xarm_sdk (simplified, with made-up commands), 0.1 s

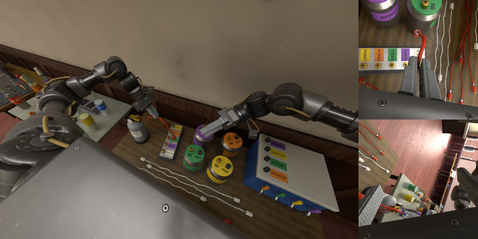R 387 67 1226, -66 61 -43, -52 4 85, 110. L 441 356 1120, 0 -57 -82, -100 0 0, 6. Base. Camera 118 36 1610, 56 30 -77, 47 -88 0
right.set_servo_cartesian([386.8, 66.7, 1225.9, 116.8, 16.8, -124.6])
right.set_gripper_position(850)
left.set_servo_cartesian([441.2, 356.3, 1119.6, 179.8, -34.7, -89.7])
left.set_gripper_position(46)
base.move(0.0, 0.0, 0.0)

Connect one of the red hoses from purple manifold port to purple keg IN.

right.set_servo_cartesian([386.9, 66.8, 1223.7, 116.6, 15.3, -126.2])
right.set_gripper_position(541)
left.set_servo_cartesian([438.1, 356.0, 1118.3, 180.0, -35.2, -89.4])
left.set_gripper_position(49)
